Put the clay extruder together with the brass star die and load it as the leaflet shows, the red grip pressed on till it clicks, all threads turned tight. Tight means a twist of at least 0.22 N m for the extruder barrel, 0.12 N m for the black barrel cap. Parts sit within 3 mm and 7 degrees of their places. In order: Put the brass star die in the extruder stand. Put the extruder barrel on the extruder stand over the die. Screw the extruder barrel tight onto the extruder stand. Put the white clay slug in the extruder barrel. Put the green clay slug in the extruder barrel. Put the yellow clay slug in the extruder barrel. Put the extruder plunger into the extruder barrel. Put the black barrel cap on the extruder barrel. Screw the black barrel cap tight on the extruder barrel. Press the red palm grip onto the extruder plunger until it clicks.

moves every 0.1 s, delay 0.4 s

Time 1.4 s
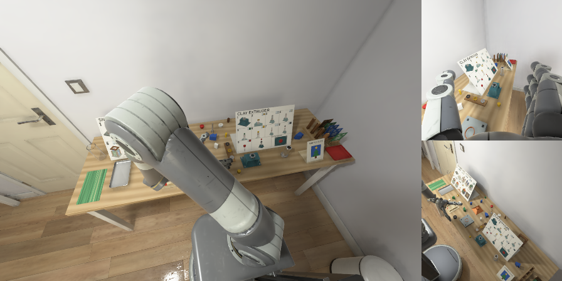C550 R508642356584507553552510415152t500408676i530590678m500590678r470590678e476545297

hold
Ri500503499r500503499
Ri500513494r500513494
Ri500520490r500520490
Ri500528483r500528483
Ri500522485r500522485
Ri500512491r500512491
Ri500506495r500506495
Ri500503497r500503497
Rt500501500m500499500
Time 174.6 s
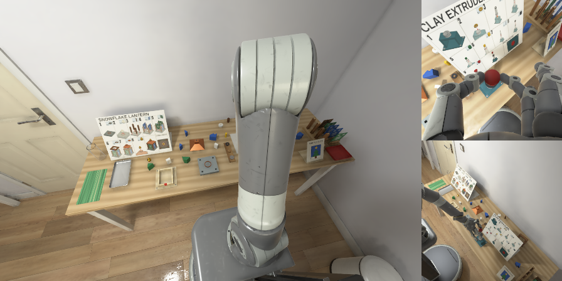C550 R570662392534576555585500447029t500474676i530597676m500526678r470595676e523528303

R501505500e507501504
R500505500
R499505500
R499507499
R500509500e507502506
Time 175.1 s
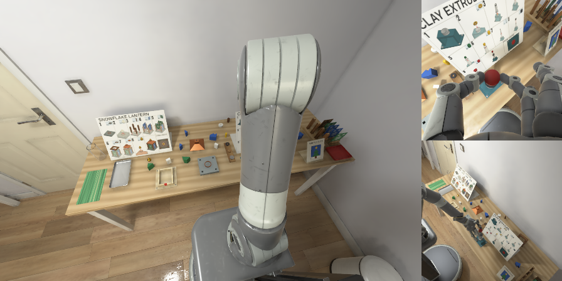C550 R570664392534576555585500447029t500474675i530595676m500526678r470595676e525528306

R500508500e507502505
R500500500e497500499
Re494500499
hold
hold
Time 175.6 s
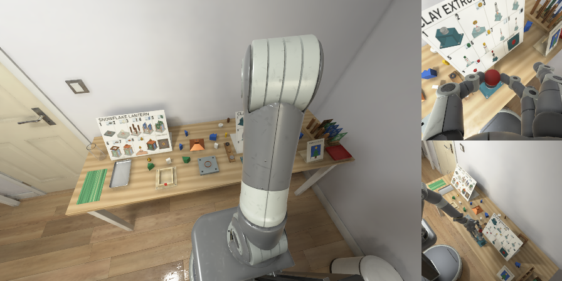C550 R570666393534576555585500447029t500474675i530595676m500526678r470595676e528529307

hold
hold
R500500500
hold
hold
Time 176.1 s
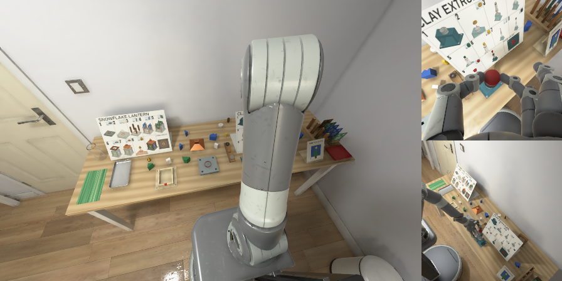C550 R570665392534576555585500447029t500474675i530595676m500526678r470595676e527529307

hold
R500500500
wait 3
Rt500515495m500476491
Rt500506498m500490497
Rt500499500m500501500
Rt500498500m500502500
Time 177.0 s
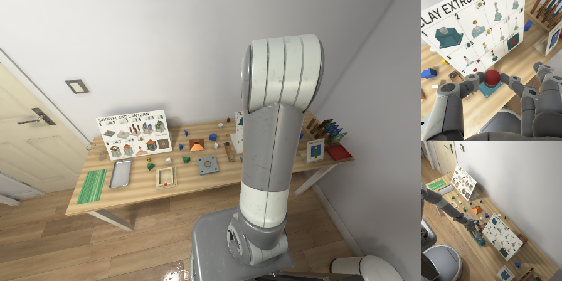C550 R570665392534576555585500447031t500473675i530595676m500527678r470595676e527528306

Rt500497500m500503500
Rt500496500m500503500
Rt500487500i500513493m500511500r500514493
Rt500489500i500517491m500509500r500519489
Ri500522487r500519489
Ri500517489r500515489
Ri500512491r500512491
Ri500507494r500505495
Ri500504496r500503497
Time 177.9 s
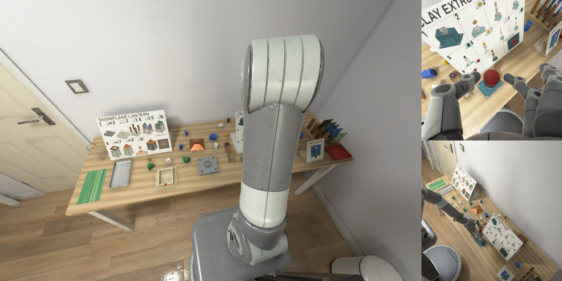C550 R570665392534576555585500447053t500462676i530608669m500538678r470609669e527528306

Rr500505496
Rr500509492
R500499500r500509492
R499489500i500501500r500505496
R499478499
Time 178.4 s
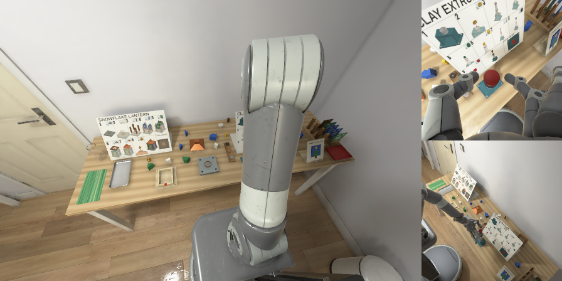C550 R570665392534576555585500447056t500460676i530623658m500539678r470617663e527528306

R499477499
R500482500
R501485501
R500486500
R500487499
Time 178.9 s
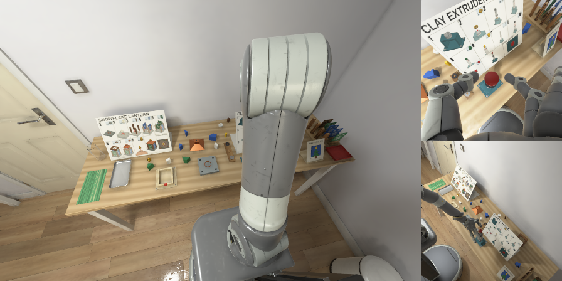C550 R570659392534576555585500448056t500460676i530625656m500539678r470625657e525527302

R500489500
R500489501499500500500
R501488500e462508498
R499484501e458511498
R500483501e460512498
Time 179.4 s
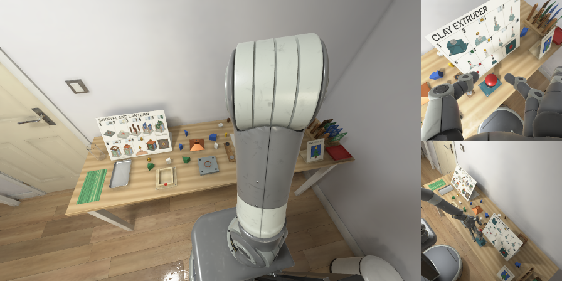C550 R570651392534576555585500448056t500460676i530625657m500539678r470625657e520525294

R501489500e475508498
R501496500e492503499
Re499500500
R501500500501500500500e500500500
Re500500500
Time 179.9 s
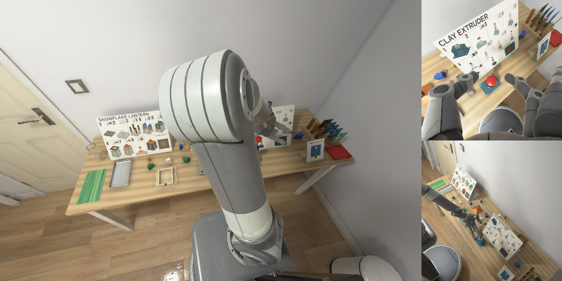C550 R570644392534577554585500448056t500460676i530625657m500539678r470625657e502529292

Re500500500
Re500500500
Re500500500
Re500500500
Re500500500
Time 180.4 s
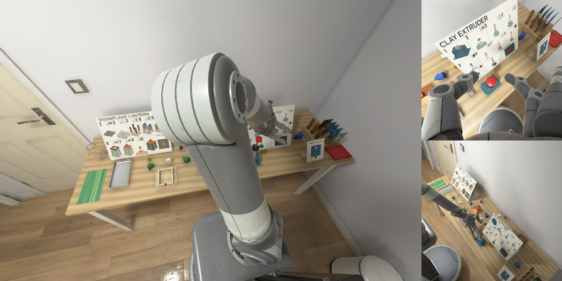C550 R570643392534576555585500448056t500460676i530625657m500539678r470625657e499530292

Re500500500
hold
hold
hold
hold
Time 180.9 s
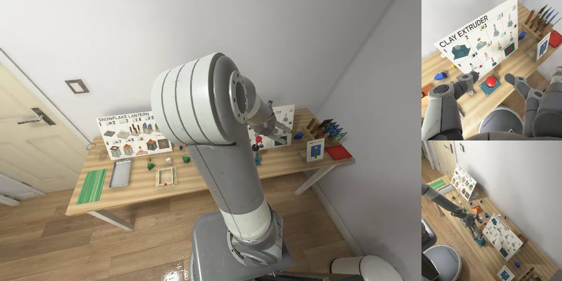C550 R570643392534576555585500448056t500460676i530625657m500539678r470625657e499530292

hold
hold
hold
hold
hold
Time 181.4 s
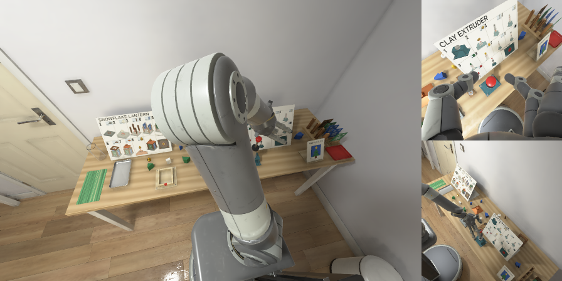C550 R570643392534576555585500448056t500460676i530625657m500539678r470625657e499530292

done
